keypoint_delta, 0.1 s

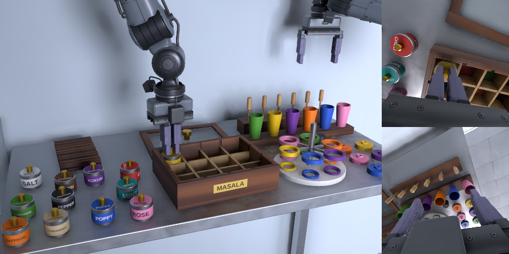R 376 262 1198, 0 100 0, 100 0 8, 94. L -46 403 871, 0 100 0, 90 0 43, 12. Base. Camera 479, 0 37 93, 100 0 0

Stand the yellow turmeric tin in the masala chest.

R500500500 L500514500489501495510500505 B500500500
